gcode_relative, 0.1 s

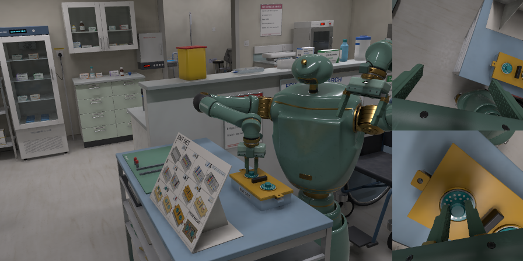R 392 -150 81, 0 0 -100, -34 94 0, 25. L 477 262 388, 41 -17 -90, -38 -93 1, 110. Base. Camera 1574 505 679, -75 -60 -29, -61 79 -5

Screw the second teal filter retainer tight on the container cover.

T1 G91 G1 X0.4 Y0.1 Z0.0 A0.0 B0.0 C-12.1 S16.6
